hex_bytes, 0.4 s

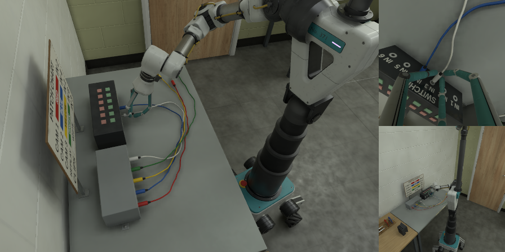R -204 877 782, -37 92 -9, 40 7 -92, 15, tips 0 -19 199, 12 5 199, -8 5 199. Base. Camera 920, 3 77 64, 100 -4 0

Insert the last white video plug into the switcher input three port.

8627F67DE7F27B96C3EB580083E8008008008007F080E800800800800
